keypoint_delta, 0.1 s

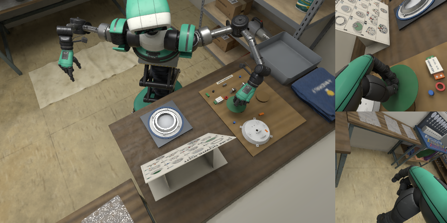R -540 857 752, 0 100 0, -17 0 -99, 55, tips 15 -1 125, 15 94 125, 6 43 74, -10 40 66, -22 39 60. L 366 978 617, 0 100 -1, 72 1 70, 0, tips 16 -39 124, 24 -50 125, 6 -54 125, -10 -42 58, -22 -41 53. Base. Camera 1870, -3 87 50, 100 3 0

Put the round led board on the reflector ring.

R500500500499500495500500504t500500500i500500501m500500500r500500500l500500500 L445493489500500500500500500t501495498i500502499m500504498r500500500l500500500 B500500500
